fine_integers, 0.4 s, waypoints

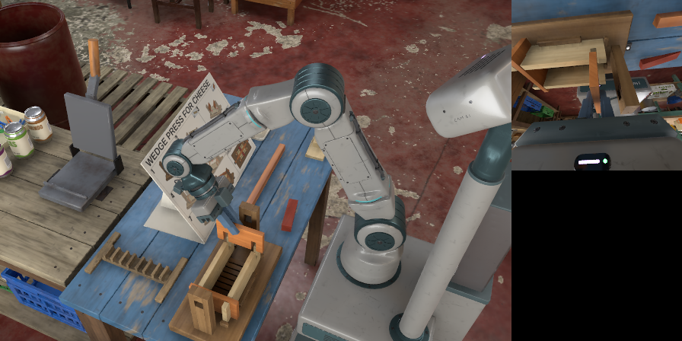R 377 123 960, -57 -2 -82, 3 -100 0, 11. Base. Camera 24 761 1888, 30 -64 -71, -91 -42 0
37735,12286,96036,29876,403,-9416,1134,0,0,0

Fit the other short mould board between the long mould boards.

37771,12213,92691,29877,407,-9415,33,94,0,-8
